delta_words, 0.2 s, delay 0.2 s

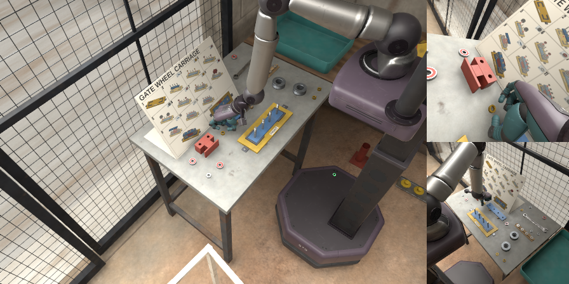R -18 1064 829, 0 100 0, -98 0 17, 16, tips 17 25 107, 17 69 108, 7 43 75, -10 40 66, -22 39 59. Base. Camera 1883, -5 81 59, 100 6 0

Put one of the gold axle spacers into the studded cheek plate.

R left 4 down 11 near 1 tipaway 0 open 1t500500500i500500500m500500500r500500500l500500500
